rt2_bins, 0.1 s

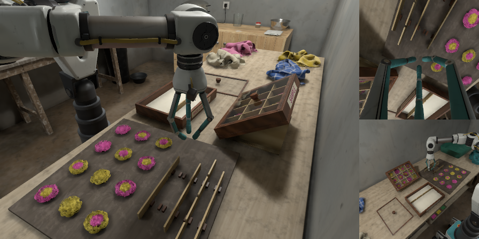R 621 -65 95, 0 1 -100, -99 -10 0, 20, tips 0 -16 200, 14 8 200, -14 8 199. Base. Camera 879 -474 472, -48 68 -56, 82 57 -1

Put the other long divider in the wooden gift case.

0 140 113 129 127 128 129 226 128 128 128 128 128 128 128 128 128 128 128 128
